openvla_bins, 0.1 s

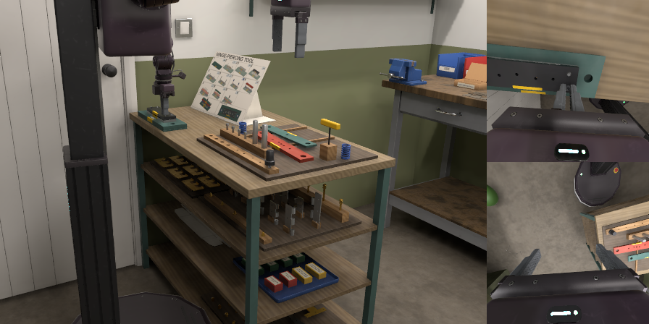R 102 -259 1133, -1 94 33, -34 -31 89, 110. L -325 -208 2049, -1 95 32, 52 28 -81, 8. Base. Camera 1361, 1 -95 -33

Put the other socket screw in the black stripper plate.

128 128 128 128 128 128 255 129 128 128 128 170 144 0 128 128 128
